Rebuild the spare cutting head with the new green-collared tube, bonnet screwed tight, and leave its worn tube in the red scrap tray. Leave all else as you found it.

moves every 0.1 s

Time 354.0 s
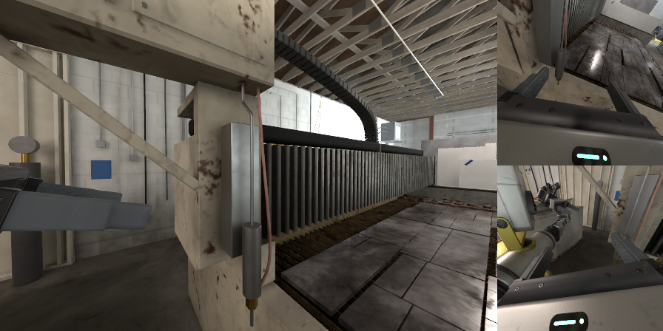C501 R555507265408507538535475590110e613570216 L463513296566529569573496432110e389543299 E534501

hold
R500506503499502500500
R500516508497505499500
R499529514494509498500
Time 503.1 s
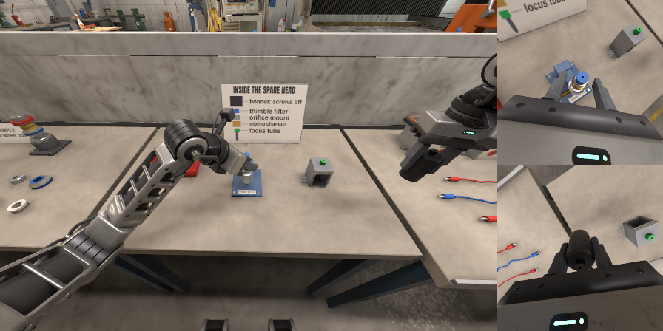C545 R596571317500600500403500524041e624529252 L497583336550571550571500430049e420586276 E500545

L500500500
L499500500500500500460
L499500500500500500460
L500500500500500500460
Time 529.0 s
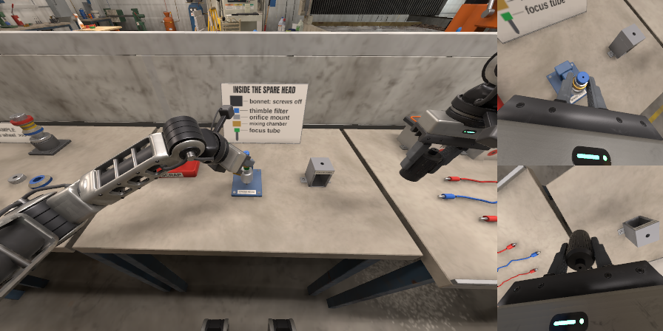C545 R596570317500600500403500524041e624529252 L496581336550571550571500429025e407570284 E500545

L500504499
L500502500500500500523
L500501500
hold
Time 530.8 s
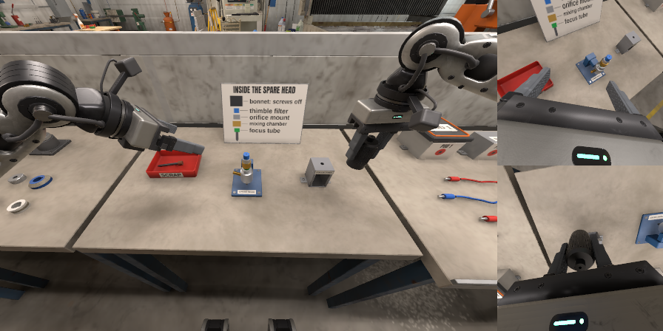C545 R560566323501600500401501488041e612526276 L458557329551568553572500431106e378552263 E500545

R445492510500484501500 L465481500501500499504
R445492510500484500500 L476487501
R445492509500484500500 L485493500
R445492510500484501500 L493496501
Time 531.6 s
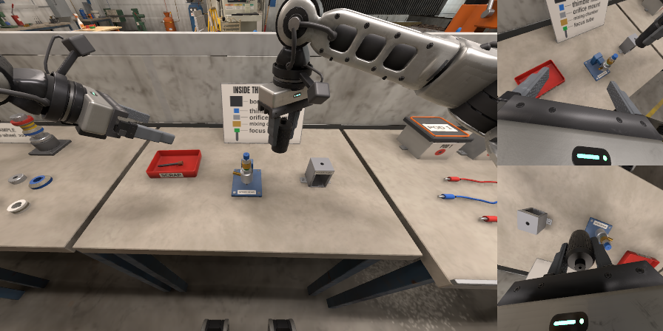C545 R516560331500600500416500446041e576521301 L447551330551567553572500431110e372546255 E500545

R448495509501485501500
R461506507501489501500
R477517505500493500500
R490526502500497500500
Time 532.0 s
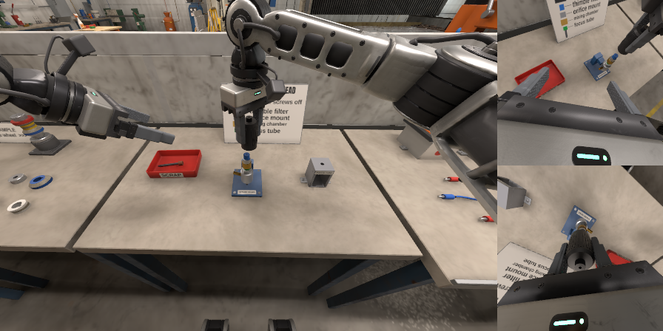C545 R496562334500600500428500431041e560521305 L447551330551567554572500431110e373546255 E500545

R497529501
R500529500
R501527500
R501525500
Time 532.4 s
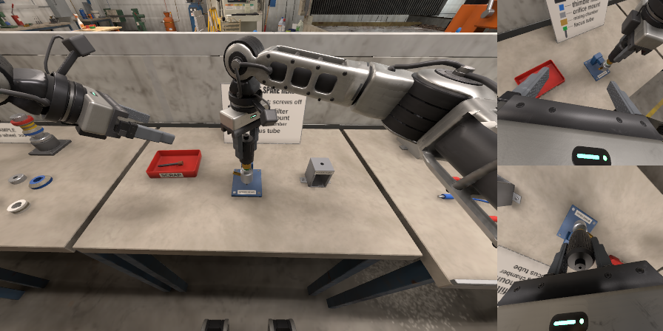C545 R495574335500600500428500430041e561527305 L447551330551567554572500431110e372546255 E500545

R501523500
R500518500
R500512500
R500505500
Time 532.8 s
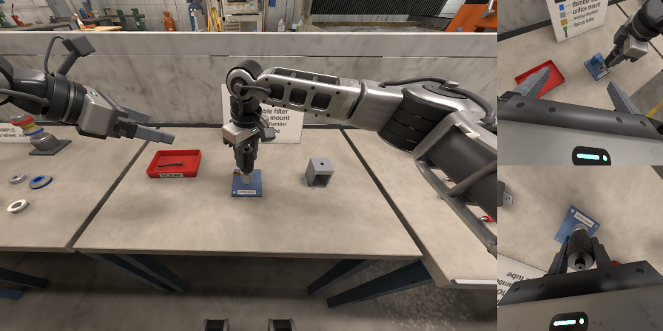C545 R495583335500600500428500430041e561531305 L447551330551567553572500431110e372546255 E500545

hold
hold
hold
R500500500500523500500
R500500500500547500500
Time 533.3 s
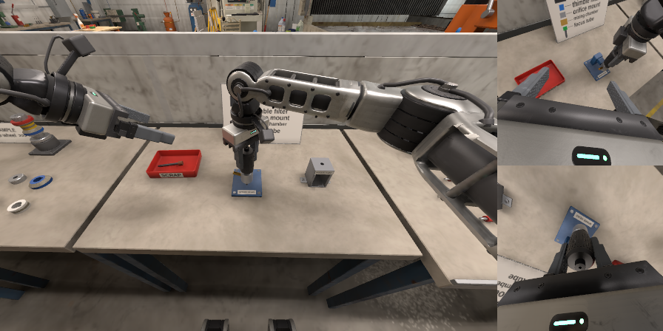C545 R495583335500600500426500432041e561532305 L447551330551567554572500431110e372546255 E500545

R500500500500558500500e501497500
R500500500500558500500
R500500500500559500500
R500500500500559500500
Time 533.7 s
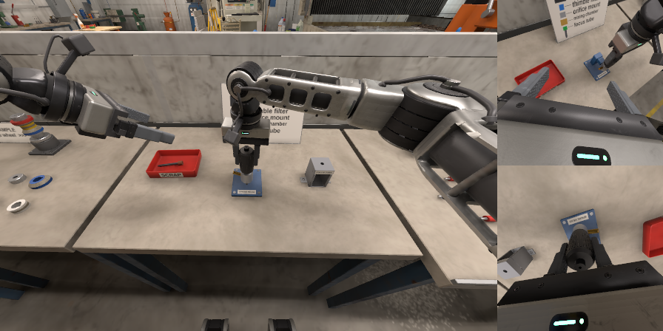C545 R495583335500600500402500519041e561531305 L447550330551567553572500431110e372546255 E500545

R500500500500559500500
R500500500500558500500
R500500500500558500500
R500500500500559500500
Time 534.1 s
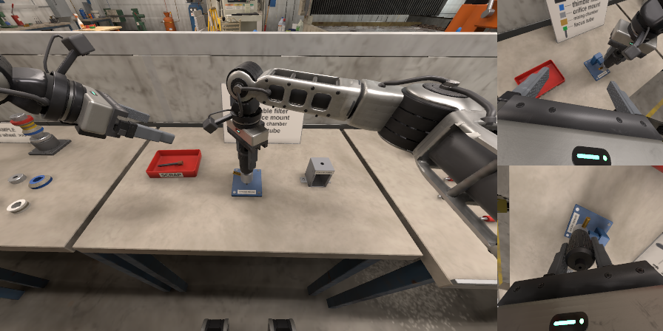C545 R495583335500600500441500581041e561531305 L447550330551567554572500431110e372546255 E500545

R501500500500559500500
R501500500500559500500
R500500500500559500500
R500500500500558500500
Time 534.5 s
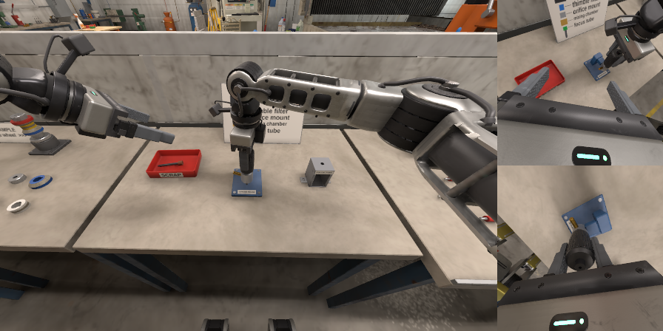C545 R495583335500600500523500597041e561531305 L447550330551567554572500431110e373546255 E500545

R500500500500558500500
R500500499500559500500
R501500499500559500500
R500500499500559500500
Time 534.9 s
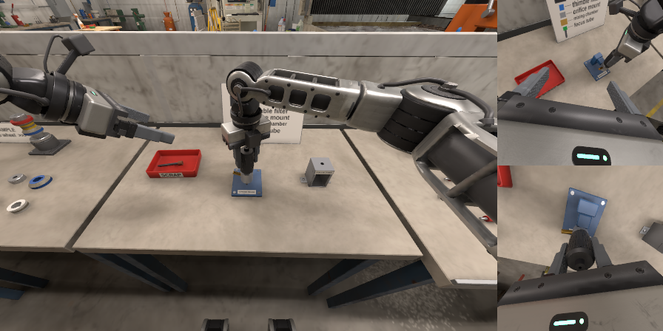C545 R495583335500600500593500537041e561531305 L447550330551567553572500431110e373546255 E500545

R500500500500559500500
R500500500500558500500
R500500500500558500500
R500500499500559500500
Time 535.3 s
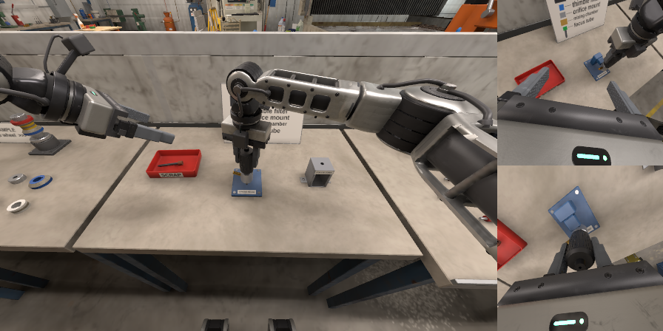C545 R495583335500600500589500454041e561532305 L447550330551567554572500431110e372546255 E500545

R500500499500559500500
R500500500500558500500
R500500500500558500500
R500500500500555500500
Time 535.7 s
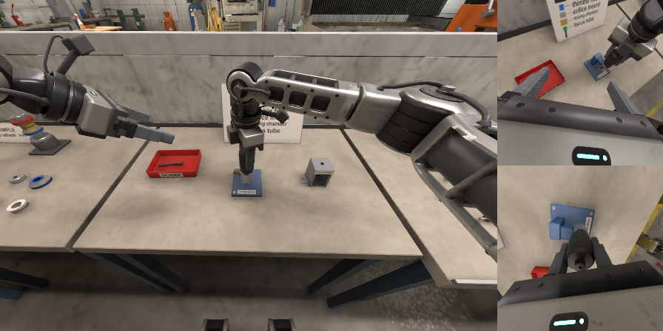C545 R495583335500600500524500403041e561532305 L447550330551567554572500431110e372546255 E500545

R500500500500535500500
R500500500500514500500
hold
hold
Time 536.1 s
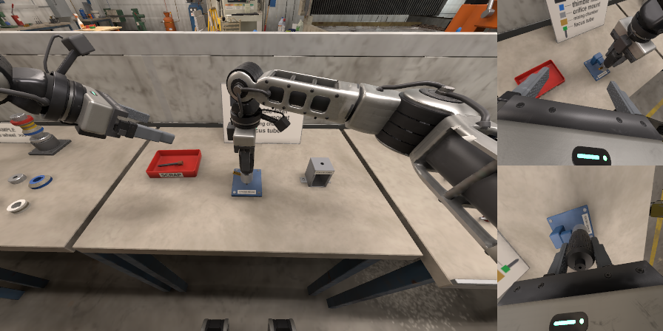C545 R495583335500600500492500400041e561533305 L447550330551567554572500431110e372546255 E500545

R500501500500474500511
R500501500500449500500
R500501500500439500500
R500500500500439500500
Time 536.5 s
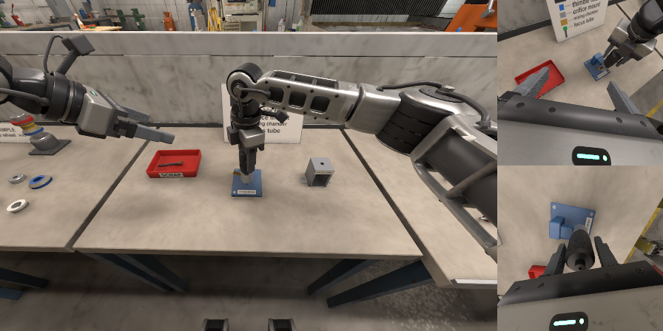C545 R495583335500600500548500412052e561532305 L447550330551567554572500431110e372546255 E500545

R500500500500439500500
R500500500500439500500
R500500500500438500500
R500500500500438500500
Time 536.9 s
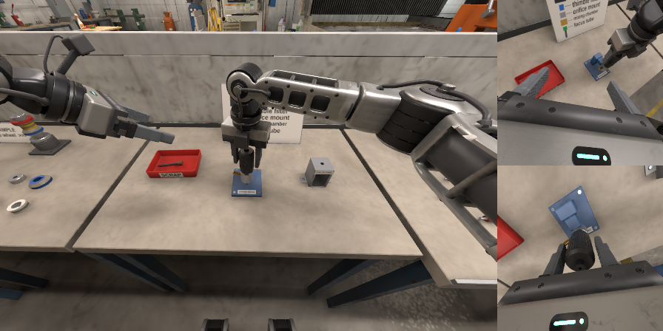C545 R495583335500600500599500483052e561532305 L447550330551567554572500431110e372546255 E500545

R500500499500438500500
R500500499500438500500
R500500500500439500500
R500500501500439500500
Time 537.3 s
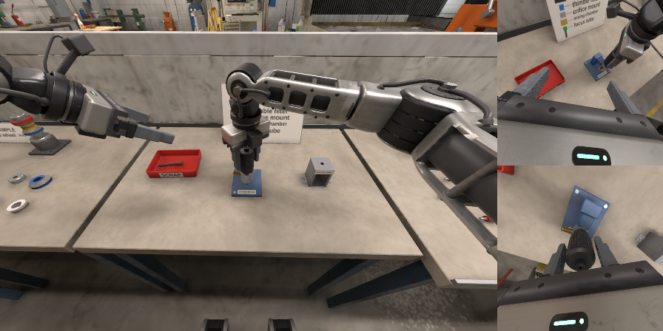C545 R495583335500600500581500558052e561532305 L447550330551567554572500431110e372546255 E500545

R500500500500438500500
R500500500500438500500
R500500500500439500500
R500500500500439500500
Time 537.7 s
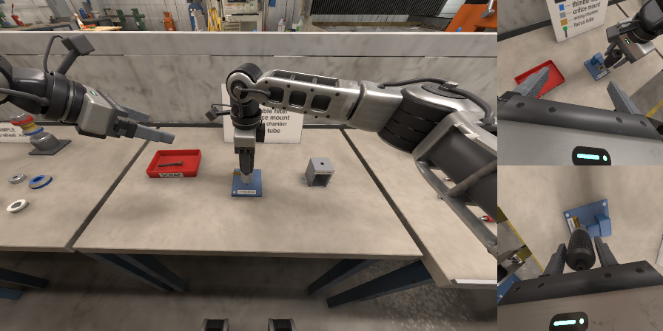C545 R495583335500600500494500600052e561531305 L447550330551567554572500431110e372546255 E500545

R500499500500438500500
R500499500500438500500
R500500500500439500500
R500500500500439500500
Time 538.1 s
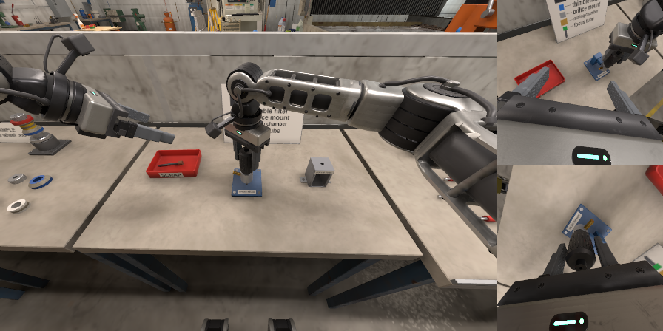C545 R495583335500600500418500558052e561531305 L447550330551567554572500431110e372546255 E500545

R500500500500438500500
R500500500500438500500
R500500500500438499500
R500500500500443499500
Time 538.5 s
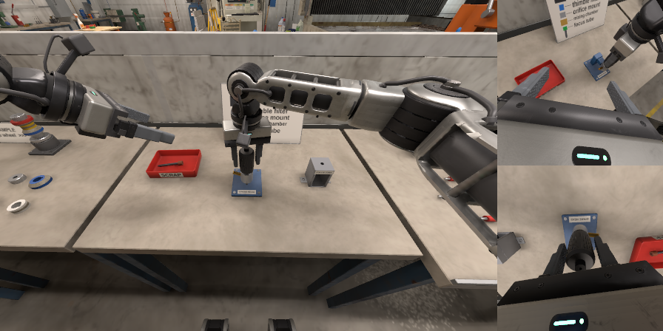C545 R495583335500600500402500482052e561531305 L447550330551567554572500431110e372546255 E500545

R500500500500464500500
R500500500500490500460
R500500500500522500460
R500500500500548500460
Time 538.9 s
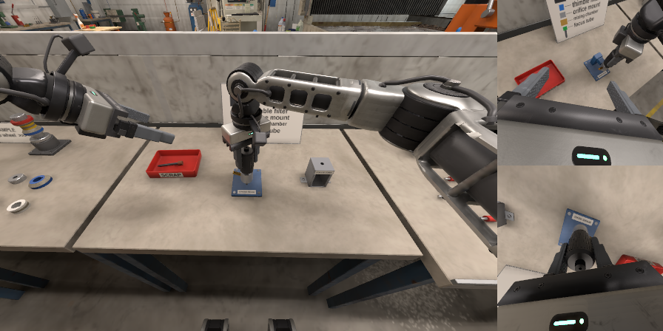C545 R495583335500600500411500454042e561531305 L447550330551567554572500431110e372546255 E500545

R500500500500560500500
R500500500500561500500
R500500500500561500500
R500500500500562500500
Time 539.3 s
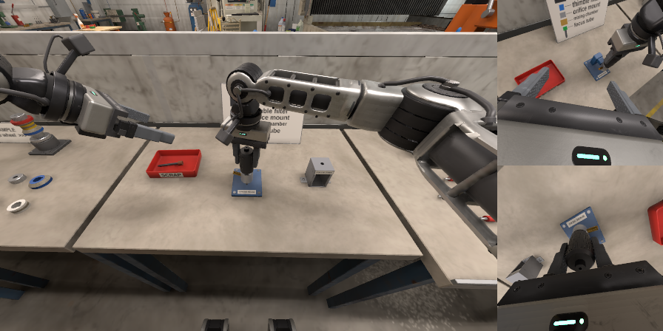C545 R495583335500600500408500539042e561531305 L447550330551567554572500431110e372546255 E500545

R501500500500562500500
R501500500500562500500
R501500500500562500500
R501500500500562500500
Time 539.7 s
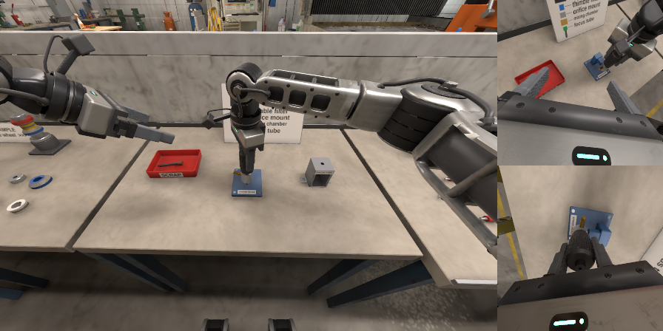C545 R495583335500600500474500597042e561531305 L447550330551567554572500431110e373546255 E500545

R501500500500562500500
R501500500500562500500
R501500499500561500500
R501500499500561500500
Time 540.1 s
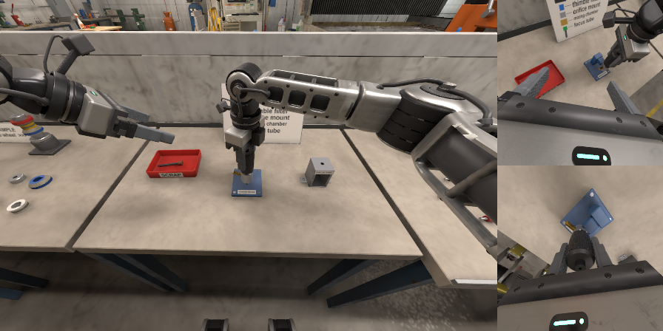C545 R495583335500600500559500580042e561532305 L447550330551567553572500431110e373546255 E500545

R501500499500562500500
R501500499500562500500
R501500499500562500500
R501500499500562500500
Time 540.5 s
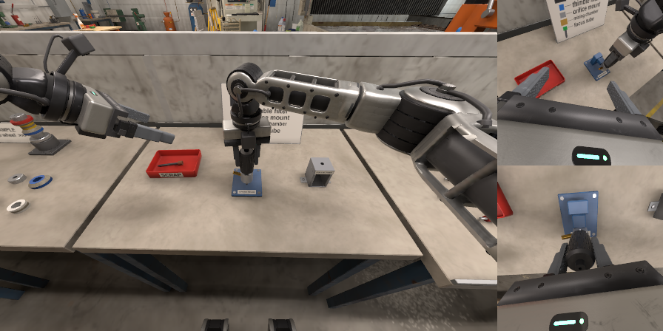C545 R495583335500600500599500515042e561532305 L447550330551567553572500431110e373546255 E500545

R500500499500561500500
R500500499500561500500
R500500499500562500500
R500500499500558500500
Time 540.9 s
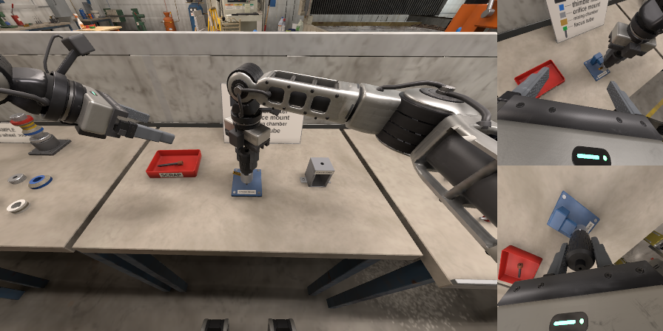C545 R495583335500600500565500424042e561533305 L447550330551567553572500431110e372546255 E500545

R500500499500537500500
hold
R500500499500502500500
hold
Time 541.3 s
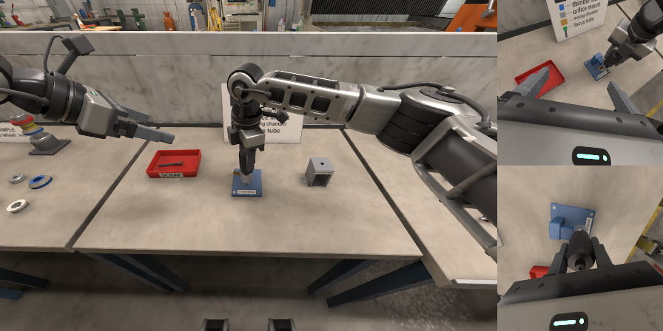C545 R495583335500600500537500407042e561533305 L447550330551567553572500431110e372546255 E500545

R500500499500496500510
R500500499500475500500
R500500500500452500500
R500500501500440500500
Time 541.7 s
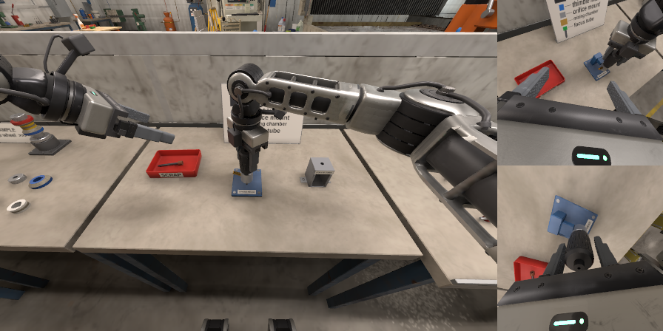C545 R496583335500600500566500425052e561533305 L447550330551567554572500431110e372546255 E500545

R500500500501438500500
R500500500501438500500
R500500500500439500500
R500500500500439500500
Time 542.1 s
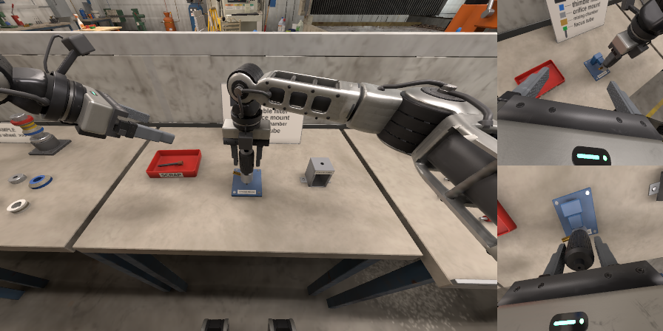C545 R496583335500600500600500494052e561532305 L447550330551567554572500431110e372546255 E500545

R500500500500438500500
R500500500500438500500
R500500500500439500500
R500500500500439500500
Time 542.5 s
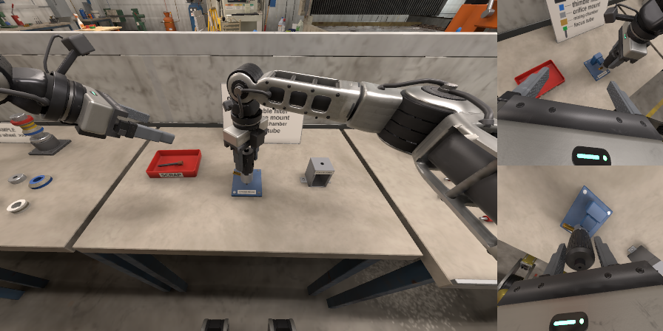C545 R495583335500600500558500582052e561532305 L447550330551567554572500431110e372546255 E500545

R500500500500438500500
R500500500500438500500
R500500500500439500500
R500500500500439500500
